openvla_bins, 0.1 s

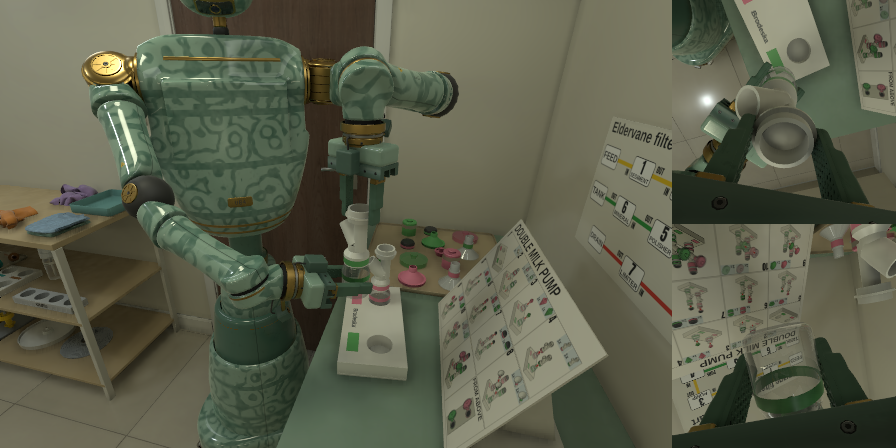R 44 107 655, 91 5 41, -36 -37 86, 51. L 42 -19 587, 0 91 41, 72 28 -63, 49. Base. Camera 1366, 0 -91 -40

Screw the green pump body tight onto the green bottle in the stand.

128 128 128 128 128 128 94 127 128 128 128 163 144 91 128 128 128
